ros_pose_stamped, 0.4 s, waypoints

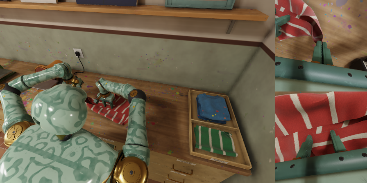R 515 100 14, 1 1 -100, 2 100 1, 46. L 488 279 133, 18 -8 -98, -16 98 -11, 2. Base. Camera -10 -299 738, 70 22 -68, 30 -95 -1
right_pose: {position: {x: 0.5152, y: 0.0998, z: 0.0144}, orientation: {x: 0.008, y: 1.000, z: 0.004, w: 0.004}}
right_gripper: {position: 0.0459}
left_pose: {position: {x: 0.4876, y: 0.2786, z: 0.1331}, orientation: {x: -0.086, y: 0.991, z: -0.050, w: 0.087}}
left_gripper: {position: 0.0018}
base: {forward: 0.0000, left: 0.0000, turn_left: 0.000}

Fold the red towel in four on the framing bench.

right_pose: {position: {x: 0.5167, y: 0.0950, z: 0.0294}, orientation: {x: 0.007, y: 1.000, z: 0.005, w: 0.002}}
right_gripper: {position: 0.0463}
left_pose: {position: {x: 0.4879, y: 0.2779, z: 0.1334}, orientation: {x: -0.086, y: 0.991, z: -0.049, w: 0.087}}
left_gripper: {position: 0.0000}
base: {forward: 0.0002, left: -0.0001, turn_left: 0.000}
